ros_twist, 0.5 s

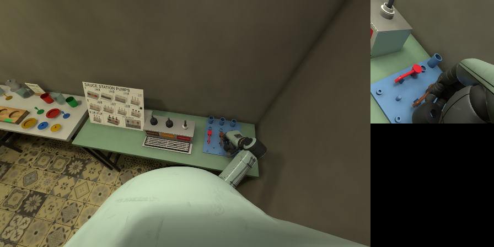R 448 -314 133, -1 -2 -100, 100 4 -1, 39, tips 20 28 148, 30 87 150, 8 86 149, -13 52 67. Base. Head -8 56. Camera 101 -10 945, 55 -8 -83, -14 -99 0

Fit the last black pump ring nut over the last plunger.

twist: {linear: {x: 0.130, y: 0.164, z: 0.099}, angular: {x: 0.00, y: 0.00, z: 0.83}}
gripper: {position: 0.025}
thumb: {thumb_x: -0.002, thumb_y: 0.002, thumb_z: 0.001}
index: {index_x: 0.000, index_y: 0.000, index_z: 0.000}
middle: {middle_x: 0.000, middle_y: 0.000, middle_z: 0.000}
ring: {ring_x: 0.000, ring_y: 0.000, ring_z: 0.000}
cmd_vel: {linear: {x: 0.000, y: 0.000}, angular: {z: 0.000}}
head: {pan: 0.00, tilt: 0.00}
